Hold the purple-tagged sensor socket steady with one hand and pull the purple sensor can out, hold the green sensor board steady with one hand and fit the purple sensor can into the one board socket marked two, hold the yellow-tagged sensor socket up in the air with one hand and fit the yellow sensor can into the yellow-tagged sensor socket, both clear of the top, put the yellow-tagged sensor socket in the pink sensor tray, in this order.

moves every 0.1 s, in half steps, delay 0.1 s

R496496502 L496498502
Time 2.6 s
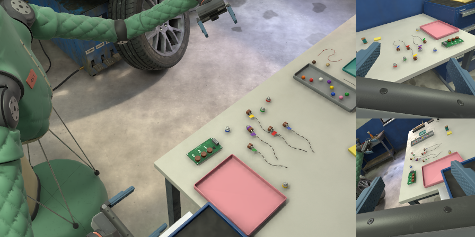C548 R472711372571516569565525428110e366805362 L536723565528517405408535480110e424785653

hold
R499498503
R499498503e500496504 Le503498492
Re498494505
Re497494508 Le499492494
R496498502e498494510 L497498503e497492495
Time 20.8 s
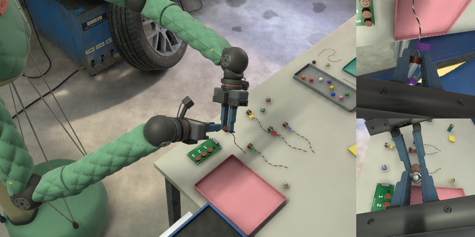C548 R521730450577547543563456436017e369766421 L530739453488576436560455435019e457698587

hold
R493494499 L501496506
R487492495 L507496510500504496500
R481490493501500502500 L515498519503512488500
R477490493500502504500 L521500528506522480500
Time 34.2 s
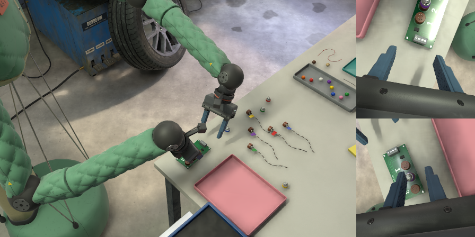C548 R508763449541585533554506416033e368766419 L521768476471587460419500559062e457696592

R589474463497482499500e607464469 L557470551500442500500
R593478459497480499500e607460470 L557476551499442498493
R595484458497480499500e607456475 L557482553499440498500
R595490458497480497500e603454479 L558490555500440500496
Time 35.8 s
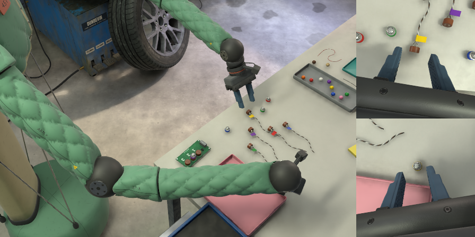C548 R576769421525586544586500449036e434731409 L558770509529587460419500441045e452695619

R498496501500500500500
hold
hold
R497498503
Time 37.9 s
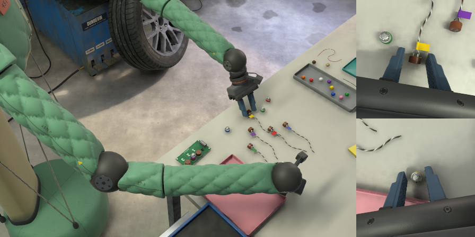C548 R578778425525587543587500451031e437730413 L561779505529587459419500441036e453699611

R498496501500500500496 L498496501
L496496502500500500497
R496494502500500500497
R497496503 L496496502500500500497
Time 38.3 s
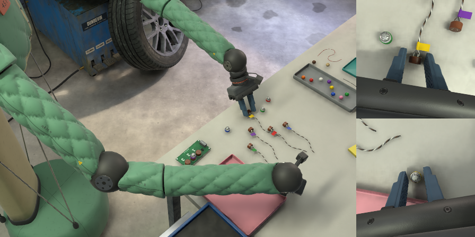C548 R579778425525587543587500451023e437730413 L561779505529587459419500441030e453699611

R497496503500500500497
L498496501500500500497
R498496501500500500497
L496494502500500500497
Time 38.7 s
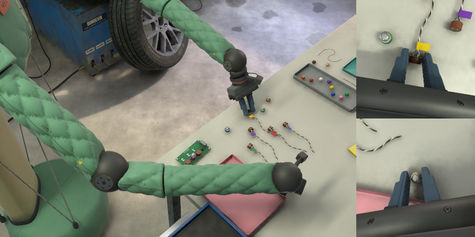C548 R579778425525587544587500451018e437730413 L561779505529587460419500441024e453699610

R498494501500500500497
R496494502 L496496502500500500497
hold
R496496502499500498496
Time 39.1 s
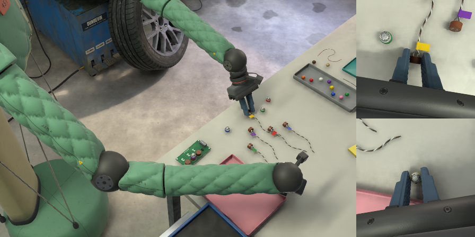C548 R579778425524587544587500451018e438729413 L561779505529587460419500441020e453699611

R498496501499500498508
hold
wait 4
R496488502500500500490 L495492498500500500490
R496478502e522486514 L489486496500500500490
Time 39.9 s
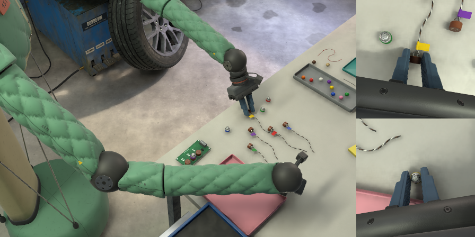C548 R579778425525587543587500451018e437730413 L561779505529587460419500441020e453699610

R495462503e518488511 L485474491500500500490
R492450506501500497500e513490505 L480464490
R481436507501500493500e496500495 L480446485500498500500
R470430512503502488500e479514492 L481434478499496503500
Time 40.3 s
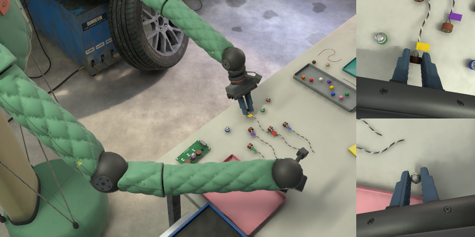C548 R578772425525586543587499451018e437730413 L559775503529587460419500441019e453697612

R457430517502502481500e458532491 L485420463494488511500
R448432522503502477500e446542492 L486416451492478521500
R440434523504502474500e436546494 L485418443488464532500
R437436525504504472500e431546499 L484424437483454541500
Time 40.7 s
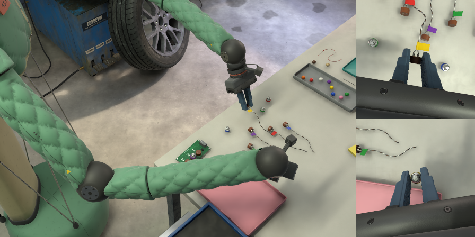C548 R570758428536582544586489449018e425738409 L556760496526588459425492435019e456692611

R435438526506504471500e428544502 L482432433482448546500
R433440526506502471500e428544507 L482438433480446547500
R431442527505502469500e428544511 L482448431480446547500
R430444530505504469500e426544516 L482458433480446547500
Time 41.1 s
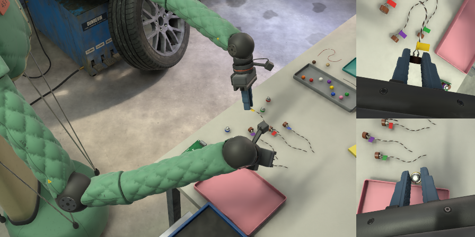C548 R558746433553572545581474447018e408748408 L553746482514588455459464416019e459689601

R427448532505504467500e421542521 L483466431481446549500
R427452529503504468500e423538524 L484474432482448548500
R432460529504502470500e425536528 L483484431480446547500
R441466529504502472500 L484490432482446546500
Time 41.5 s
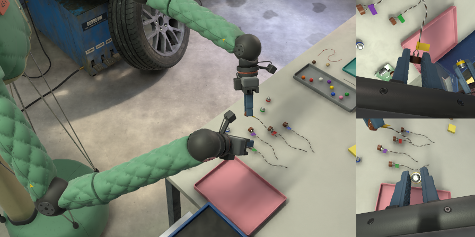C548 R543735438569557545572459444018e390757410 L550740468503584446508446416019e460691589

R463480530504502476500 L488498440483450543500
R485492529503502483500 L489500443484458538500
R507504525502502490500 L493504461488468527500
R521510521 L494502477492480517500
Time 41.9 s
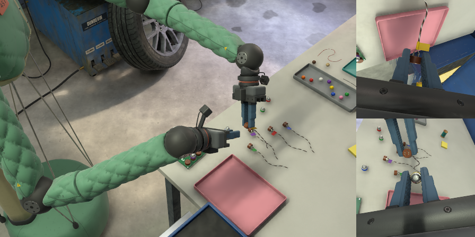C548 R535731444578543546563449441018e379762416 L548739455498577436552446434019e458695580

R521510517 L496498491
R512504512 L497496497498496501500
R503500507 L496494502
R499496503 L495494503500500500500
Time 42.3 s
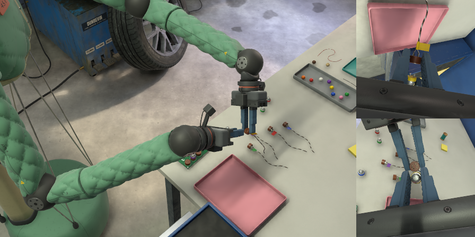C548 R539734447579542545562448441018e381763419 L547740451498575433562449441019e458697577

hold
hold
hold
hold
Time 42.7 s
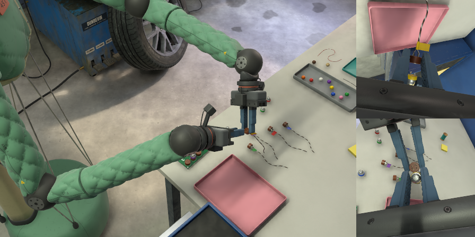C548 R539734447579542545562448441018e381763419 L547740451498575434562449441019e458697578

L499496503
hold
L497496503
hold
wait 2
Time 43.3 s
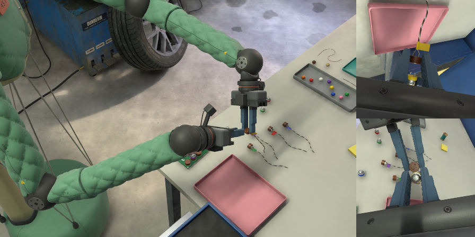C548 R539734447579542545562448441018e381763419 L547740451498575433562449441019e458697578

R502496510
R508496518498498501500e526498512
R514496525499498503500
R514498526500498504500
R511500519
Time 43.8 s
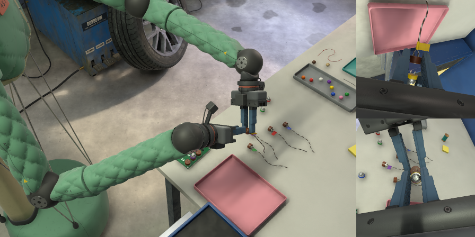C548 R541733450578543546563449442018e383763421 L547740451498575434562449441019e458697578

R507502510
R503500503 L496494502
R501500502
R503504503
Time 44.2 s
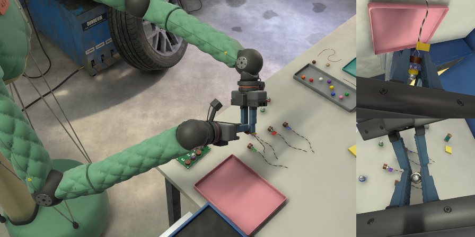C548 R544735452577544546564450442018e386762422 L547740451498575433562449441019e458697578

R506508504
R506508504
R505508502
hold
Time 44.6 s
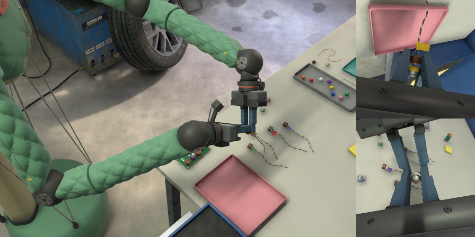C548 R545736452577544547564449442018e386762422 L548741452499575434562449441019e458697578

hold
hold
R503506503
R507510506
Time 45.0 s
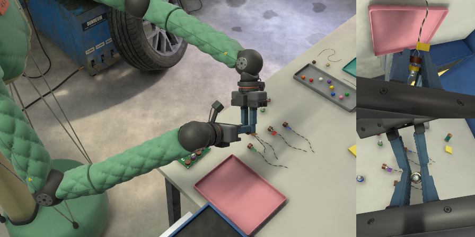C548 R545736452577544547564449442018e386762422 L548741451499575434562449441019e458697578

R509512505
R511514504
hold
R506508504
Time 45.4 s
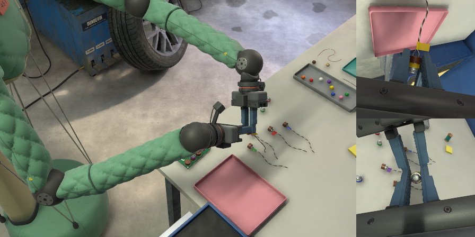C548 R546738453577543547564449442018e386762422 L548741452499575434562449441019e458697577

R501502502
R498496501
R494490501e513498505
R491486500e511498504
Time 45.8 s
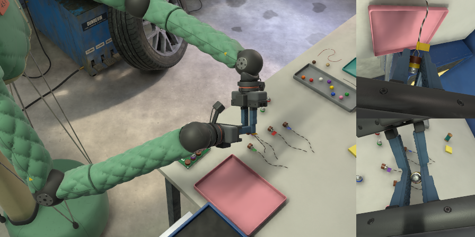C548 R546737452577544547564449442018e386762422 L548741451499575434562449441019e458697577

R492488502e511498504
hold
hold
hold
hold
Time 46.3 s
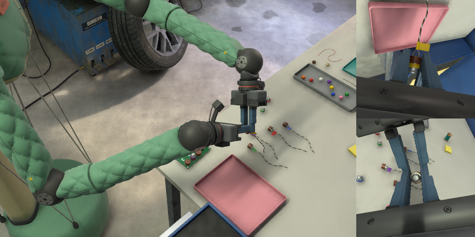C548 R545736452577544546564449442018e387762422 L547740451498575433562449441019e458697578

R496496502500498500512
hold
hold
hold
hold
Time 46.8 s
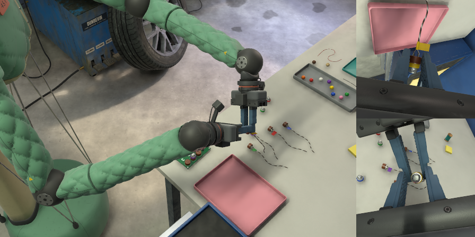C548 R545736452577544547564449442030e387762422 L547740451498575433562449441019e458697578

R492492497
R483488492
R472478482 L496496502501502497500
R461468474 L495496498501508493500
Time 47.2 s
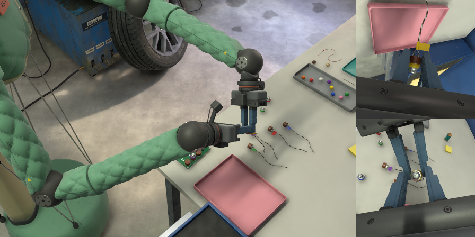C548 R543735451577544547564450442030e386762421 L547740451498575434562449441019e458697578

R457452458e488494470 L490498492505518482500
R455442446e492490464 L483500486508530474500
R459430435 L478504481512542464500
R462426432 L477510480516550458500
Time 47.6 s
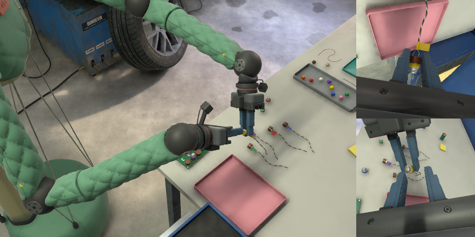C548 R535725441577544547564449442030e381761414 L545741449498578437544444430019e458695576

R466428432 L476514476516556453500
R471438441e509480458 L476518476515558451500
R480452461 L476522476515556451500
R487468477 L476526476515556451500
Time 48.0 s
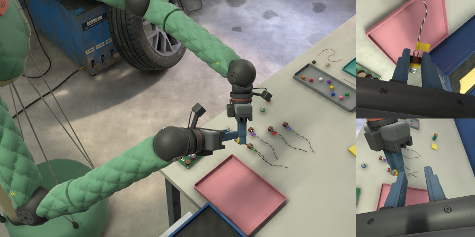C548 R529712428577544547564450442030e380757403 L541745443503584446493446416019e460692573

R491484491 L476530476515556451500
R495492498 L476534476515558451500
L478538475515556451500
L477542473516554453500
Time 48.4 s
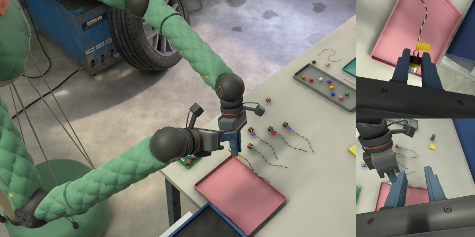C548 R528709426577544547564450442030e381756401 L537752438512587453444467424019e460691570

L479548474515550456500
L481552478513546461500
L487558486508532474500
L490558493504518485500
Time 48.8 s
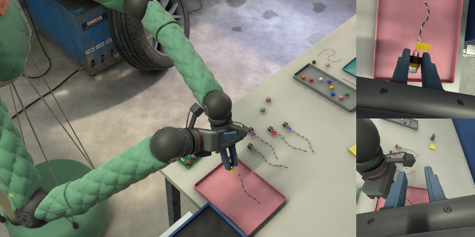C548 R528709425577544547564450442030e381756401 L533763432522587456415495447019e459691566

L493554499502508490500
L494544501
L496532502500500500500
L498520501
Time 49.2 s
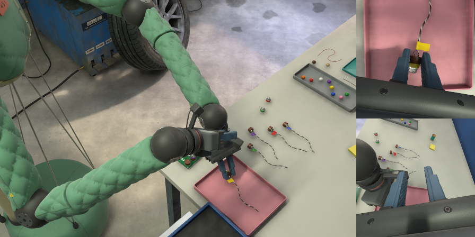C548 R528709426577544547564450442030e381756401 L532775432524586456412500452019e457696563

L499512503
L496506502499500498526
L497500503
L497498503500500500500
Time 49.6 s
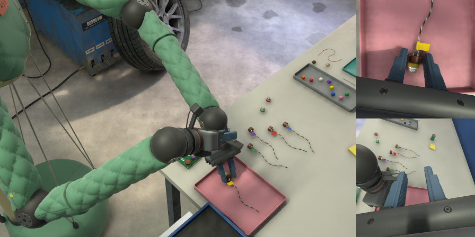C548 R528710425577544547564450442030e381756401 L533778431524586456412500452038e456698562

hold
hold
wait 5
L495488504
L493480510
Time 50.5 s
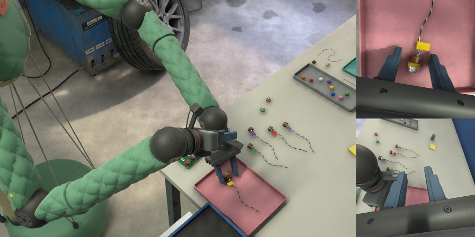C548 R528709426577544547564450442030e381756401 L533778432524586456412500452045e456698562

L490464516
L487448519
L486426522
L485414525
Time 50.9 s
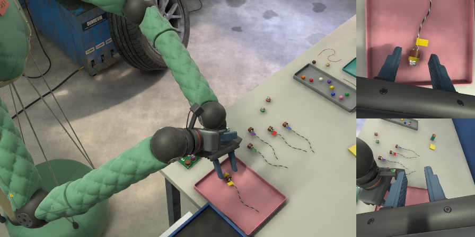C548 R528709426577544547564450442030e381756401 L531772434524586456412500452045e458695567

L486412522
L487420519
L491440513
L493460508
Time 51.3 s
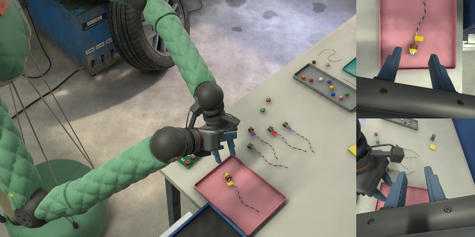C548 R528709426577544547564450442030e381756401 L529755438524586456412500452045e462688576

L495480504
hold
hold
R496496502
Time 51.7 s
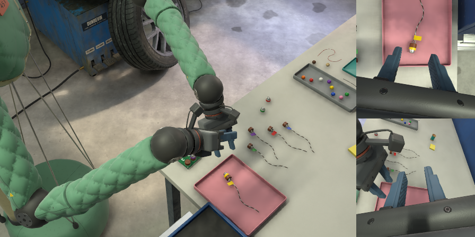C548 R528710426577544547564450442030e381756401 L528750439524586456412500452045e463685578

hold
hold
hold
hold
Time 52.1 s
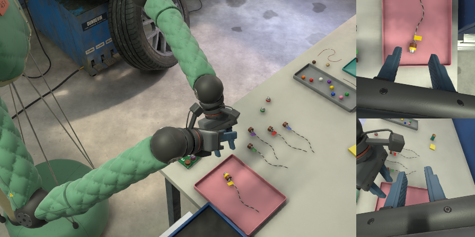C548 R528709426577544547564450442030e381756401 L528750439524586456412500452045e463686578

hold
hold
hold
hold
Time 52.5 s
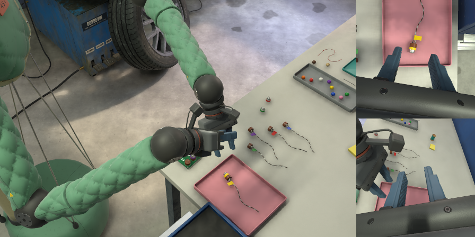C548 R528710426577544547564450442030e381756401 L528750439524586456412500452045e463686578

done
